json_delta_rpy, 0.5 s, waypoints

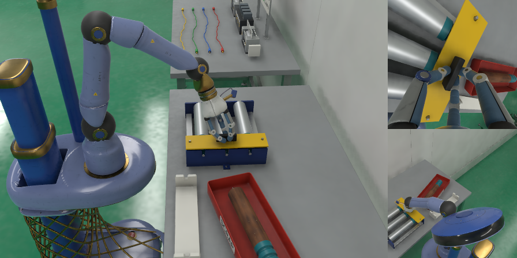R 485 -12 110, 36 -25 -90, -5 -97 25, 15, tips 0 -12 147, 10 15 150, -10 13 151. Base. Camera 350 -1030 913, 2 80 -60, 100 -4 -2

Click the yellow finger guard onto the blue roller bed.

{"arm": {"position": {"x": -0.4, "y": 3.2, "z": 10.5}, "rotation": {"roll": 0.0, "pitch": -0.1, "yaw": 0.1}, "grip": 0.19, "thumb": {"thumb_x": 0.0, "thumb_y": -8.8, "thumb_z": 0.9}, "index": {"index_x": 7.6, "index_y": 0.7, "index_z": -1.7}, "middle": {"middle_x": -8.4, "middle_y": 1.1, "middle_z": -2.2}}}
